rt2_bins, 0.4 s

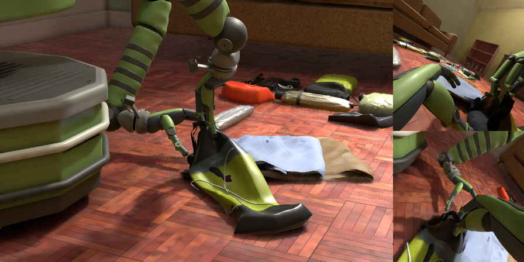R 458 321 113, 17 -1 -99, -71 70 -12, 0, tips 14 45 146, 24 55 146, 6 56 146. L 393 403 57, 88 -31 -37, -43 -84 -32, 96, tips 15 15 144, 23 -96 144, 6 -96 144. Camera 948 -1070 552, -34 89 -29, 93 37 3

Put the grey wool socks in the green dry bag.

0 128 128 128 128 128 128 255 128 128 128 128 128 128 128 128 128 129 130 129 132 124 128 47 128 128 128 128 128 128 128 128 128
